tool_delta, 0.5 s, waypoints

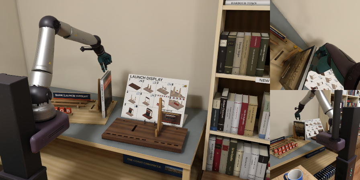R -207 489 1682, 17 99 -3, 17 0 98, 22, tips 14 21 124, 15 72 126, 7 44 74, -10 40 66, -21 39 59. Base. Camera 802, 0 36 93, 100 1 0

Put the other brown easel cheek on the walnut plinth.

R572540555499500496500t500500500i500500500m500500500r500500500l501500500
